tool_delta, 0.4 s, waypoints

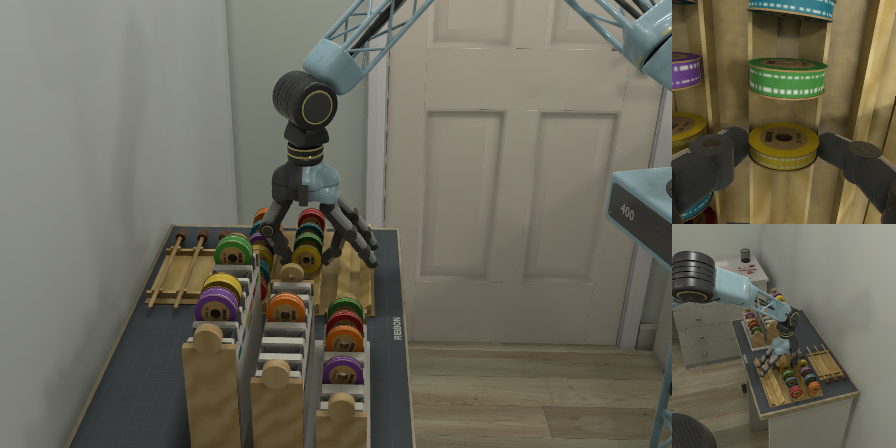R -50 681 1261, 0 100 1, 100 0 -3, 46, tips 0 -36 175, 30 115 165, 0 33 177, -30 114 166. Base. Camera 727, 0 44 90, 100 0 0

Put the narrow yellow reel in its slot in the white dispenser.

R482511438502500500485t500511498i500487509m500484496r500492505 B500500500
